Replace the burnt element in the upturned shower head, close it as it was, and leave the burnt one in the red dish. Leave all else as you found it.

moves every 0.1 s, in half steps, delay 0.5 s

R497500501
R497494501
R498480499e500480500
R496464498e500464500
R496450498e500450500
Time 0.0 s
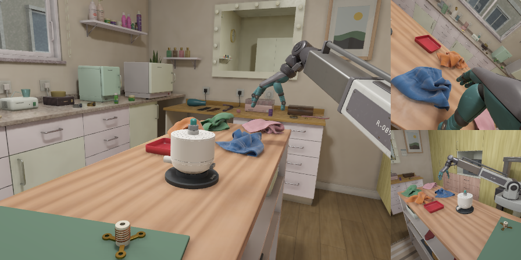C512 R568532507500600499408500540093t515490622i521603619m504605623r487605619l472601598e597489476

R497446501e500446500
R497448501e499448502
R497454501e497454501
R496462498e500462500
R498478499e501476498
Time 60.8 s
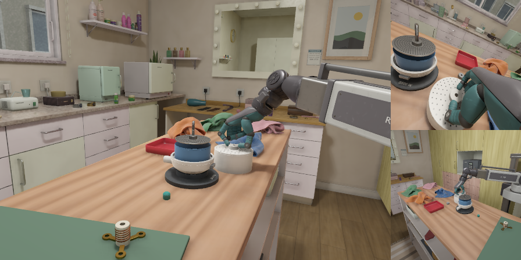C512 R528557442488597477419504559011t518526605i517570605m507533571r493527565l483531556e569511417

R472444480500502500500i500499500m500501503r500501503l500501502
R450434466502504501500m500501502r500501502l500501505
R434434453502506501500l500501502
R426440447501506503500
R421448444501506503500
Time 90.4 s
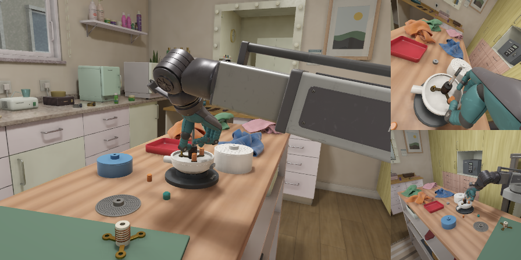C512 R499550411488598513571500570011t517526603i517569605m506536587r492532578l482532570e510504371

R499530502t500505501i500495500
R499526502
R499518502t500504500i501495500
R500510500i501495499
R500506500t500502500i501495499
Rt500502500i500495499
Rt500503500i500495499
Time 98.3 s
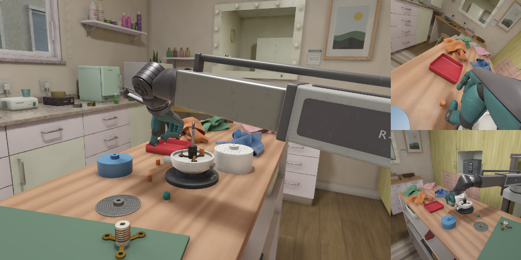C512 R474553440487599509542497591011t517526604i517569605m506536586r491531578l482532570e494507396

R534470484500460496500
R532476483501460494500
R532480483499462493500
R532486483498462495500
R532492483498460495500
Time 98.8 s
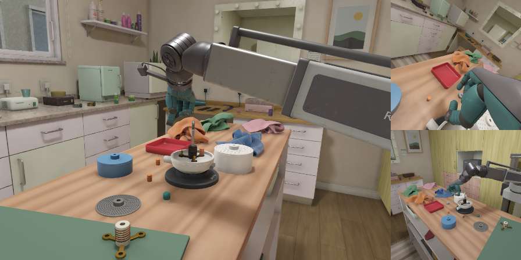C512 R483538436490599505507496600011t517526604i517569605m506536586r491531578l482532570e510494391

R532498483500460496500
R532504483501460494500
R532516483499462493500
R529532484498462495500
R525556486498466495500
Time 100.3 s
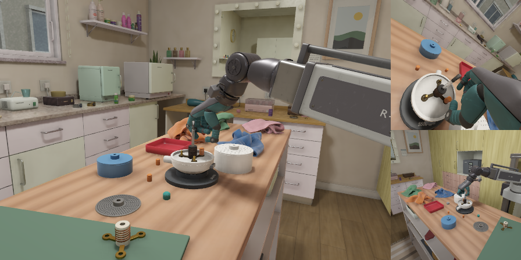C512 R504548424500600500430500572011t517526604i517569605m506536586r491531578l482532570e543503390

hold
R500514500
R501528498t500502500i500498500
R501534498t501505500i501495499
R500528500
R498518499i501495499
R497512501i500495500
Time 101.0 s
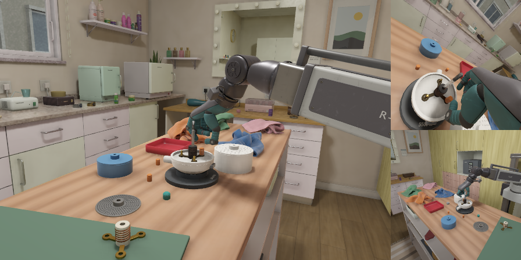C512 R504549425500600500430500572011t517526604i517569605m506536586r491531578l482532570e543503390

R499506502t500501500i500496500
Rt500502500i501496499
Rt500503500i501495499
Rt500504500i501495499
Rt500504500i499500500
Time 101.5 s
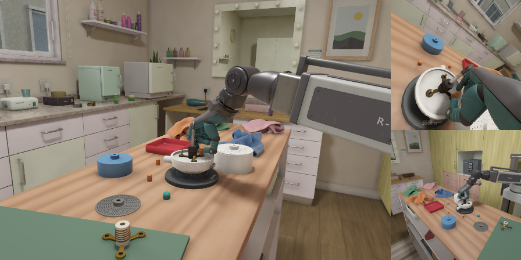C512 R504556424500600500430500572005t518531604i518565605m506536586r491531578l482532570e543509389

Rt500502498i500497498
Rt501508495i502491494m500499497r500499496l501500498
Rt502514491i504485489m500498496l501499496
Rt502516491i504484489m500498496l502499496
Rt502517490i504484488m500498496r500499496l502499496
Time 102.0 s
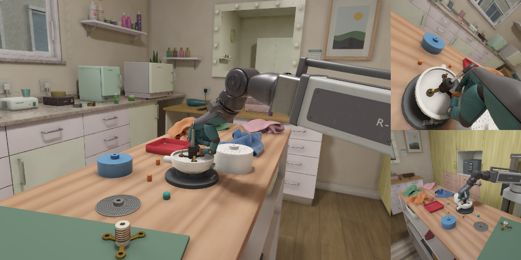C512 R504556424500600500431500572000t518534604i519559605m506536587r491531578l482532570e543509389

Ri504484489m500498496r500499496l502500496
R497492501m500499496r500499496l501499496
R497484501m500499496r500499496l501499496
R499484502m500499496r500499496l500499496
R499492502m500499496r500499496
R499496502m500499496r500499496
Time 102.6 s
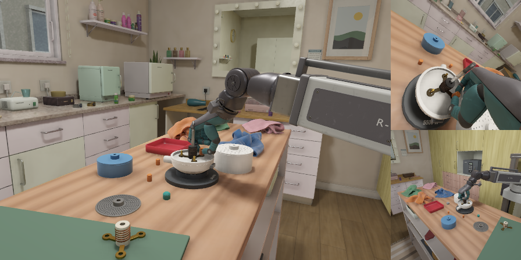C512 R504556424500600500431500572000t518536604i519558603m506534582r491530574l483531565e543509389

Rm500499496r500500496l500501499
Rt502517488m500499496r500500496l500501499
hold
Rm500500497r500500497
hold
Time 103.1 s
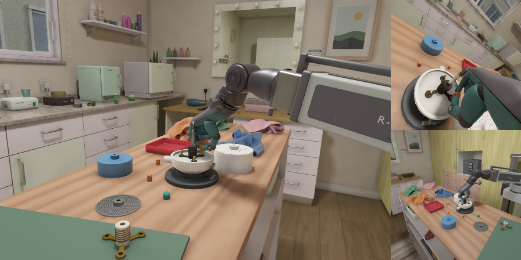C512 R504554424500600500431500572000t518536604i519557603m506533576r491528569l483530559e543507389

R498502499
hold
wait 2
R497480501t502513491i503488492r500500497l501500500
R497458501t501510493i502491495
R495430497t501508494i502493496
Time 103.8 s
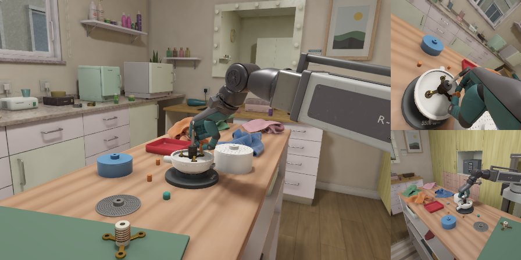C512 R504554424500600500431500572000t518536604i519557603m507532570r492528565l483531557e543507389

R489410494t500506495i501494497m500501500
R478400486t500505496i500494497r500501498
R464408474499500497500t501503497i500495497l500500501
R443442458497502496500
R423482445t500502498i501495498m500500501r500501499l500500502
R418524442496502498500m500500502l501500503
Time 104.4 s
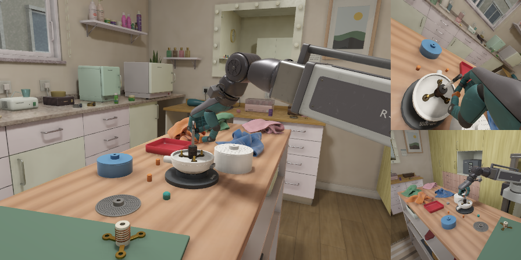C512 R503546424500600500431500572000t518536604i520558604m507532570r492528564l483531556e543500389

R423554445496502498500m500500503r500500501l501500504
R432574450t500502498m500500503
R436580454498502499500m500500503r499500501l500500503
R443586458498502499500i500496497r499500501l500500503
R447590463m500501502
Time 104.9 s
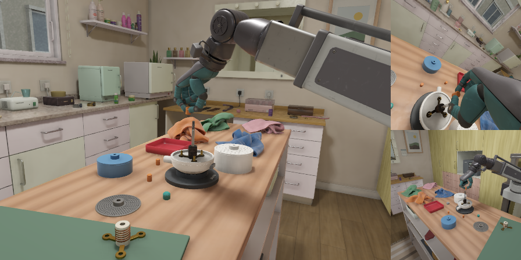C512 R492528415502600499431502572000t518536604i519559604m507533570r492529564l483531556e532485383

R455588469498500499500
R463582476t500501498m500501502l501501502
R476566485498500499500i501496498
R490546493
R498526499
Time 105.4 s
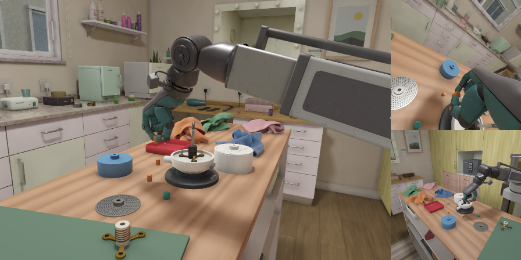C512 R475546402504600497433505574000t518536604i519559605m507533574r492529567l483531559e516499373

R500514500
hold
hold
R499500502
hold
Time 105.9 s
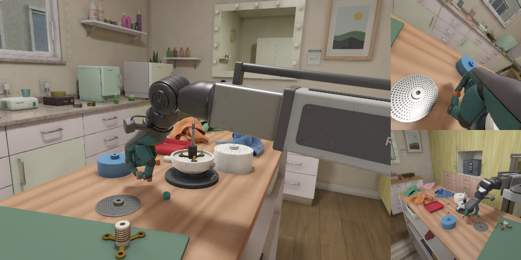C512 R467565396505600496433506574000t518536603i519559604m507534576r492529568l483531561e509514369

R499502502t499501499r500501500l501500502
R501510503505500503500
R501518503508500506500
R502522501508500506500
R502520501505500503500
R500516500504500502500
R499510502i500497499
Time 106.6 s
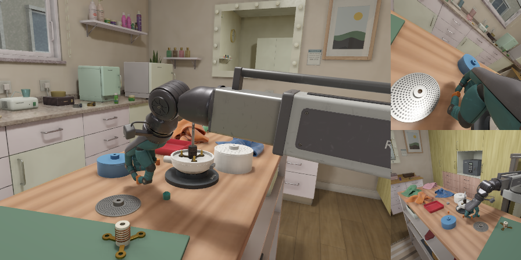C512 R467567395505600497433506574000t518536603i519559604m507534576r492530569l483531561e509516369

Rt500501500i500499500r500500499l500500501
R499500502t500499500i500501500r500500499l500500499
Rr499500500l501500500
Rt500498500i500501500r499500500l501500500
Ri500501500r500500501l500500501
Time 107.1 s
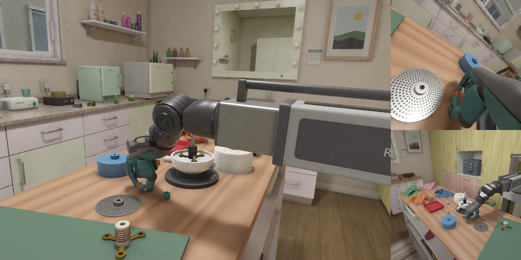C512 R467571396501600502433499574000t517536603i519559604m507534576r492530570l483531562e511521366

Rt500496501i500503500r501500500
Rt500493500i499507501m500501503r500500502l500500502
Rt500493500i499508501m500500506r500501503l500501504
Rm500502507l500502504
Rm500502507r500501503l500501504
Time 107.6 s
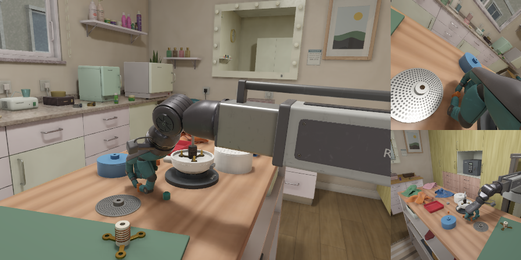C512 R467572396501600502433499574000t517534604i519561604m507534576r491530570l483531561e511521366

R499496502r500501503
R499480502l500501502
R500464500m499501502r499500502l500501502
R500458500r500500502l500500504
R499462502l500500502
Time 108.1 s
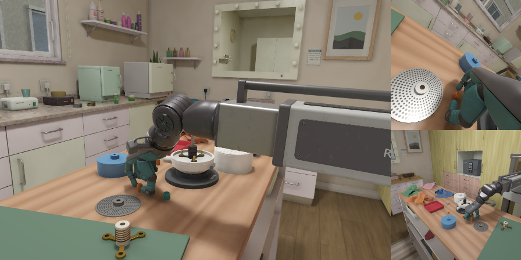C512 R467572396501600502433499574010t517526604i518569605m507535582r492531574l482532565e511521366

R499474502r500500501
R499486502l500500501
hold
hold
hold
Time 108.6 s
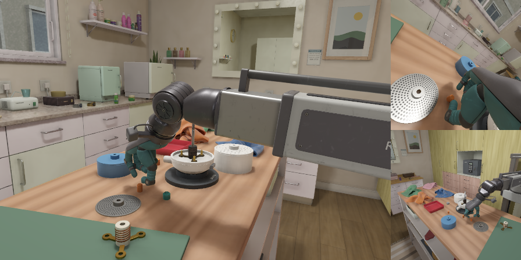C512 R467565396501600502433499574012t517526604i518569606m506537587r491532578l482532569e511516366

Rt500500501i499501502m500500501
Rt501495506i499508509m500505507
Rt500482515i500520514m499521527
Rt500471516i503529511m498552535
Rt500470511i504526504m501560527
Rt498480504i506515500m502544511
Rt498490501m502525501
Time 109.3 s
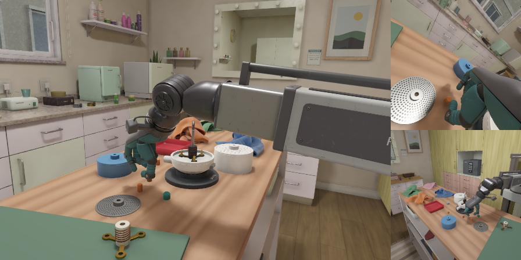C512 R467562396501600502433499574012t517526604i518570607m506537587r491532578l482532570e511513366

hold
Rt498498500
R501490503
R503474504
R512456511495500504500t500504500i500497501m500497500
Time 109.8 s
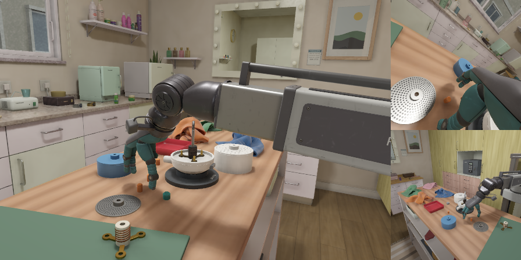C512 R467562396501600502433499574093t517492622i522603619m506598623r491532578l482532570e511513366

R529438522491500509500t500507500i500494502m500493500
R546430536486498513500t500510500i500492503m500490500
R556430544484498517500t500511500i500491503m500490500
R564436550481498519500t500511500i500491502m500490500
R569440553480498521500t500511500i500490502m500490500
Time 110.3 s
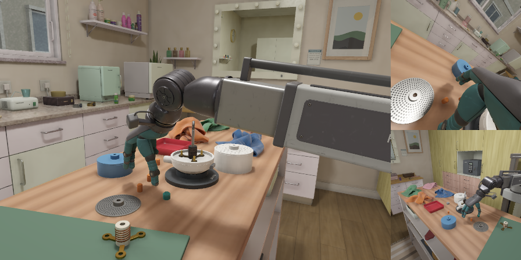C512 R468558396501600502433499574093t515490622i524603619m506605623r491532578l482532570e511512366

R573450558479498523500t500510500i500489501m500489500
R577464560476498523500t500508500i500489500m500489499
R568490555477498522500t500506500i500491500m500489500
R553524545483498516500t500505500i500492500m500494500
R533542527490498510500t500505500i500497500m500495500
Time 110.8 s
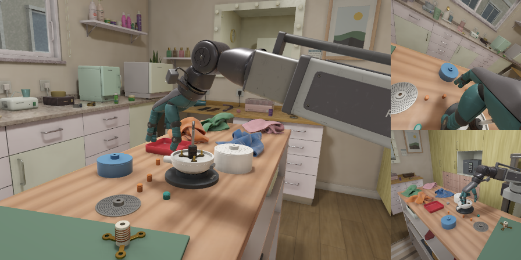C512 R480541406487598488432500573071t515504622i524591623m506591623r491532578l482532570e526499378

R516540513t500506500i500496500m500497500
R503528504t500499499i500496499m500496499r500499499
R499518502t500500499i500495499m500496499r500499496l501500497
R497508501t500499500i500499500m500499500r500500499l500500501
Rt500502500m500501500
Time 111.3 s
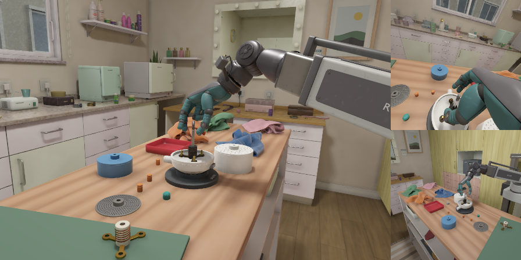C512 R497538418470591470430500572046t515516622i524576623m506576623r491532578l482532570e548498396

Rt500503500r500500501
Ri500499500m500499500l500501501
Rt500505499i500498499m500497499r500499497l501500498
Rt500502500i500501500m500501500r500500499l501500500
Rm500501500
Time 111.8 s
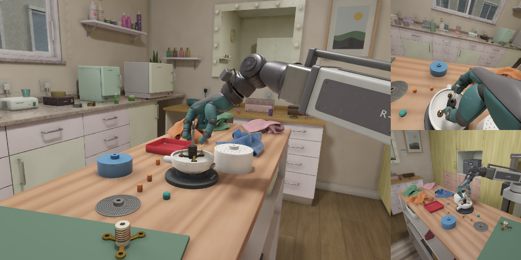C512 R498543419469590469430500572039t515518622i523572623m506572623r491531577l482532569e551504398

Rm500502501r500500501
hold
R500508500l500501501
R500522500
R499530502t500503500i500496500m500496500
R499530502t500507500i500492500m500493500
R499522502t500510501i500489500m500490500
R498514499t500511500i500494500m500494500
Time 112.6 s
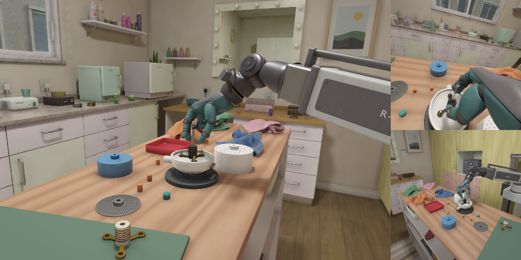C512 R498543419469590470430500572037t515522622i524574623m506573623r491531578l482532570e551504397

R497508501t500503500i500494499m500494500
Ri500499500m500499500
Rt501510496i499493498m500493497r500500498l501500499
Rt502522491i498489497m499489495r500499496l501499496
Rt503529487i498485496m499485493l502499496
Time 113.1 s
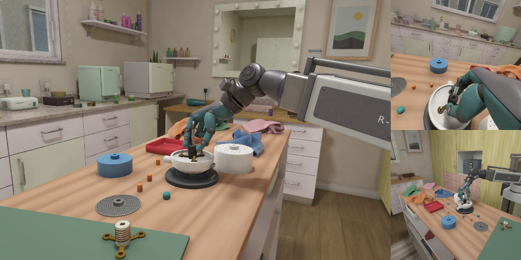C512 R498549419469590470430500572024t515527622i524567623m506567623r491531578l482532570e551508397

Rr500499496l502499496
Rr500499496l502500496
R499496502r500499496l501499496
R499488502r500499496l501499496
R500480500r500499496l501499496
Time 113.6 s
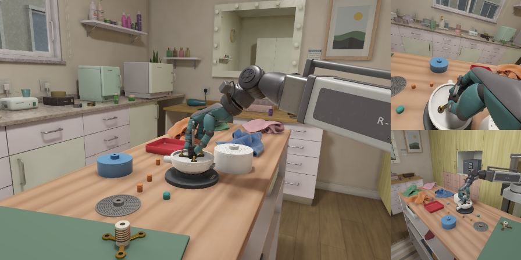C512 R498550419469590470430500572015t515532621i523561622m506562623r492531576l482532568e551509397

R500474500t504525488i497488496m500487494r500499496
R499474502t504523490i497489497m500488495r500499496l500500497
R499476502t504521491i498492497m500489495r500499496
R501476503t505525489i498489497m499487494r500500496
R501480503m499486494l500501499
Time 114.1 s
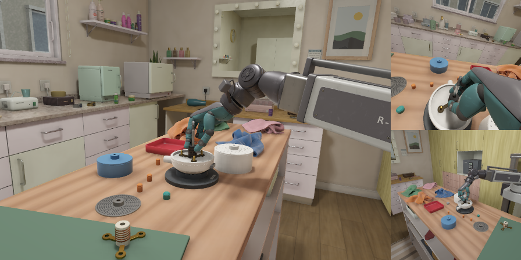C512 R498549419469590470430500572014t514532621i524561623m506562622r492529571l483530562e551509397

Rt504527487i498487496m500486493r500500497
Rt504526488m500487494r500500497
Rt503523490i498489497m500489495
hold
Rt503526488i497487496m500487494r500501498
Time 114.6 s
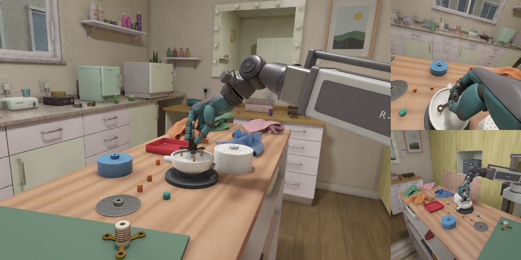C512 R498543419469590470430500572014t515533621i524561623m505562623r492528566l483530558e551504397

hold
Rt503523490i497488497m501489495
R500486500t503522490i497489497
R500468500t503524489i497488496
R500452500t502523490i498489497
R502440501t502521491i498490497m499489495
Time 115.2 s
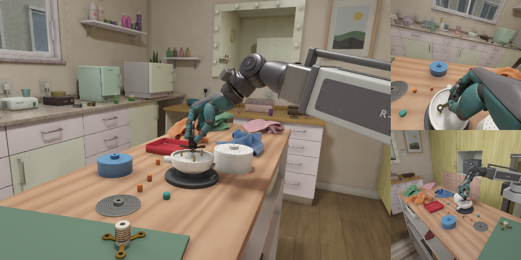C512 R498543419469590470430500572013t516533621i524561622m505562622r492529564l483531557e551503397

R502434501t503524489i498488496m499488494
R499432502t504525488i498487496m499487494
R499430502t504526488i498486496m500486494
R502430501
R502432501
R499438502
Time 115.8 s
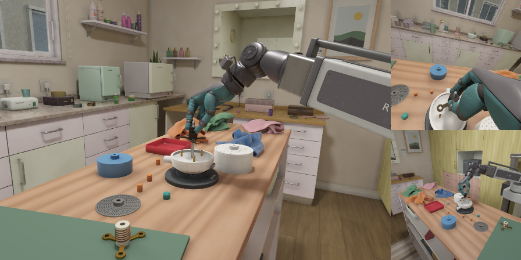C512 R498535419469590470430500572014t515533621i524561623m506562623r492529564l483531557e551497397

R491464518t502525489i497487496m500488494
R481498549501500498500t502523490i497488497m500489495
R470528577502500496500t502521491i498489497
R466544588502498496500t502522491
R467552591504498497500t501521491m500490496
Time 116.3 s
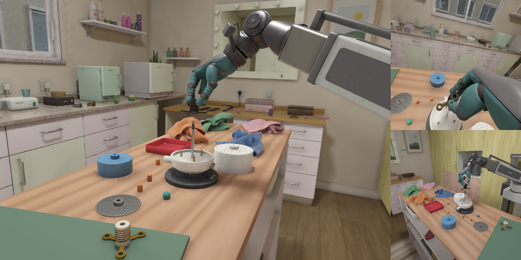C512 R498517419469590470430500572013t516533621i524561623m506562622r492529564l483531557e550482398

R467556591504500497500t501520492i498490497
R467558591504500497500t501519493i498492498m500491497
R468560589505500496500t501517493m500492496
R470562586t502517494i498493498m500492497
R468564585505500498500t502516494
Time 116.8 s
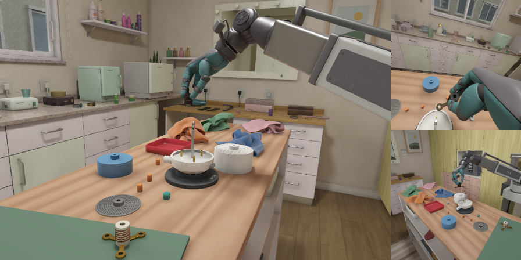C512 R493517432471591470430501571014t516532622i524560622m506562622r492529564l483531557e544481411

R469566583505500498500t502521492i498491498m500490496
R472568582505500496500t503523490i498490497m500489495
R473570576505500496500t503525489i498489497
R476570566
R481562549t503526488i498487496m499487494
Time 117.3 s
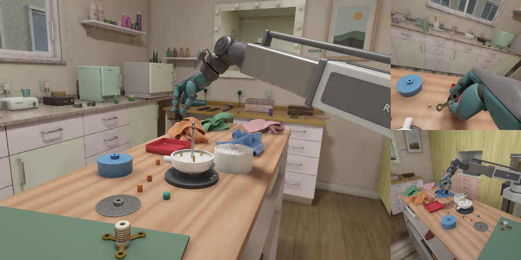C512 R485532455474592472429501571014t515532622i524560622m506562622r492529564l483531557e535492432

R489548528503502499500
R495530513
R498518504
R500508500t503526488i498486496
hold
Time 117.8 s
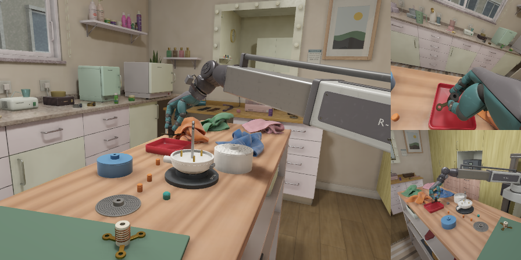C512 R478550475476594475429501570014t515532621i523561622m506562623r492529564l483531557e526506450

hold
Rt502524489i497488496
Rt502521491i498490497m501490495
Rt501518493i498491498m501491496
Rt502522491i498489497m500489495
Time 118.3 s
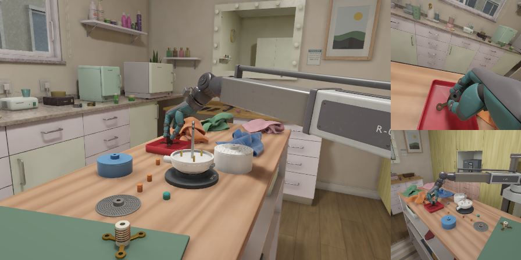C512 R476558479476594476429500571013t515533621i524561623m505562623r492529564l483531557e525513454

Rt502525488i497486496m499487494
Rt502524489i498487496
R498506499503500499500t502522491i498489497m500488495
R500516500504500500500t503523490
R501522498504498500500t503522491m500489495
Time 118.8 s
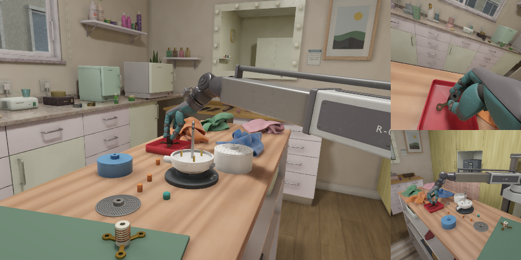C512 R477558479476594476429500571014t515533621i524561623m506562622r492529564l483531557e525513454

R500520500t503521492m500490496
R500514500503500499500t502520492i498491497
R500508500
R498504499t501510497i499496499m500495498r500500499
R498500499t500501500i501500500m499500500r500500501l500501500
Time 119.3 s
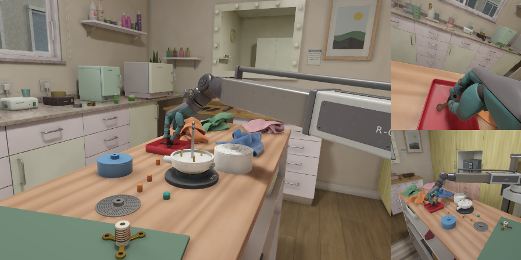C512 R477559479476594477429499571014t515532621i524560622m506562622r492529564l483531557e525514453

Rt500499500i500501500m500501500r499500500l499500500
Rm500501500r500500499l500499500
Rt500500499i499501500m500501499r500500499l500499500
Rt500500499i500501500l501500500
Rt500496499i500506500m500505500r500500501l501500501
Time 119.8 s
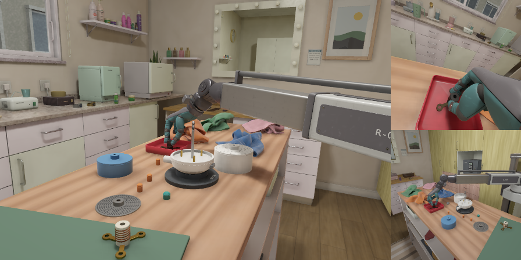C512 R477563479476595479429498570014t515532622i523560622m506562622r492529564l483531557e525517452

Rt501492500i500511500m500509501r499501505l500501505
Rt501492501m501510501r499500506l500499508
Rm501506501r499499507l500501507
Rt500498500m501501500r500501508l501500507
R500488500r500502506
